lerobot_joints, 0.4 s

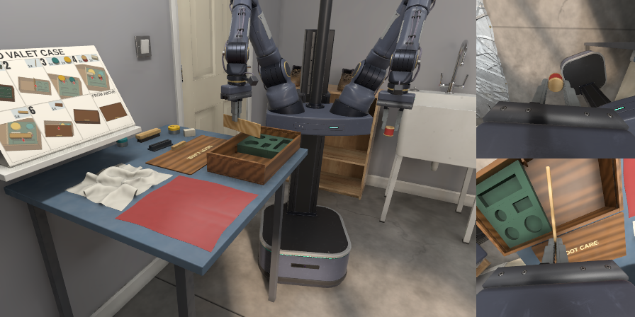R joints 17 16 2 109 -26 52 -49, 400 -335 149, 0 0 -100, 77 -63 0, 4. L joints -4 18 -2 121 -28 46 -2, 373 215 132, 0 0 -100, -43 -90 0, 30. Torso joints 537. Base. Camera 1495 -207 451, -92 -10 -39, -11 99 1
{"right_j1.pos": 16.7, "right_j2.pos": 16.5, "right_j3.pos": 2.5, "right_j4.pos": 108.9, "right_j5.pos": -26.1, "right_j6.pos": 52.3, "right_j7.pos": -49.4, "right_grip.pos": 3, "left_j1.pos": -4.5, "left_j2.pos": 18.0, "left_j3.pos": -1.6, "left_j4.pos": 120.6, "left_j5.pos": -27.8, "left_j6.pos": 45.7, "left_j7.pos": -2.0, "left_grip.pos": 28, "t1.pos": 537.3, "forward.pos": 0.0, "left.pos": 0.0, "turn_left.pos": 0.0}

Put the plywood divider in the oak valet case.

{"right_j1.pos": 10.9, "right_j2.pos": 21.5, "right_j3.pos": 6.9, "right_j4.pos": 111.0, "right_j5.pos": -30.2, "right_j6.pos": 49.8, "right_j7.pos": -53.1, "right_grip.pos": 0, "left_j1.pos": -4.5, "left_j2.pos": 18.0, "left_j3.pos": -1.6, "left_j4.pos": 120.6, "left_j5.pos": -27.8, "left_j6.pos": 45.7, "left_j7.pos": -2.1, "left_grip.pos": 0, "t1.pos": 537.3, "forward.pos": 0.0, "left.pos": 0.0, "turn_left.pos": 0.0}
